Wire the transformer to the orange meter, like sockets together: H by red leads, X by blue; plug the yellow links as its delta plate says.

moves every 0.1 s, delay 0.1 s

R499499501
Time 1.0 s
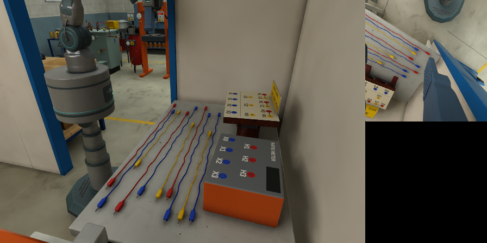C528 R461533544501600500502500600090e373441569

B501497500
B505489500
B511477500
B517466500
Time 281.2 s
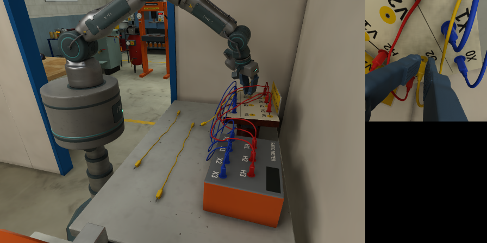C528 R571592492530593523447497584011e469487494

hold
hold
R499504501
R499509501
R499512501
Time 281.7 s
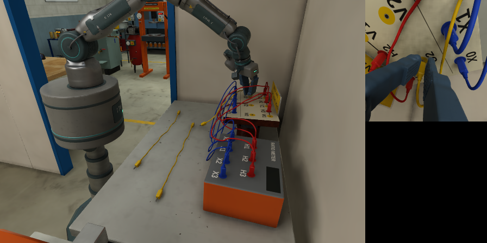C528 R572593492530593523447497584011e469488494

R499514501
R499512501
R499513501
hold
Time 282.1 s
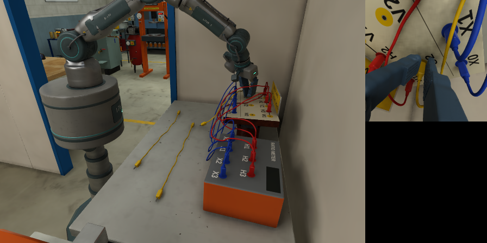C528 R572594492531592523447497584011e470489493

hold
R498507501
R498501501
R498499501
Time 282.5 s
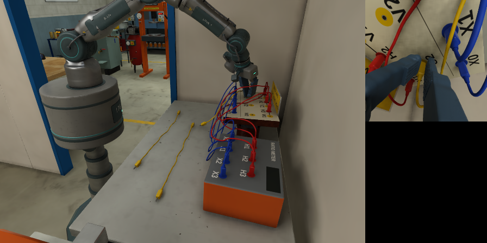C528 R572594492531592523446497584011e470489493

R498497501
hold
hold
hold
R498497501500500500515
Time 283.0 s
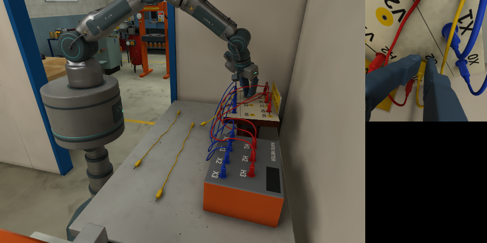C528 R572594492530593522447497585011e470488494

hold
hold
hold
hold
hold
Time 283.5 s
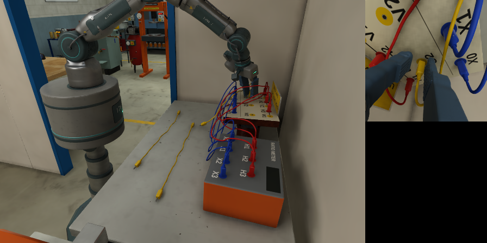C528 R571594493530593522447497585026e469488494

hold
hold
R498497501
R497490500
R495480499500501501500
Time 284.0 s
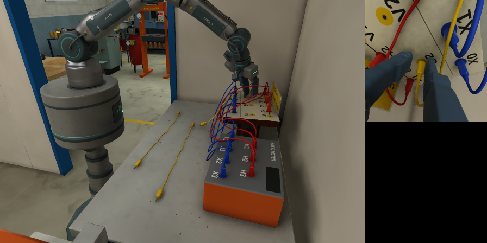C528 R571594493530593522447497585026e469488494

R491467497501505504500
R487457496503509506500
R480455495503513508500
R472461495503515510500
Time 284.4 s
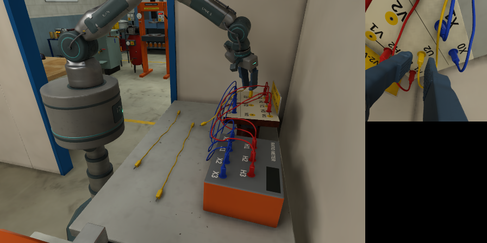C528 R568582491527594522452493588026e465482494

R462481496504516511500
R454502498504517512500
R447519499504519514500
R445526499503520515500
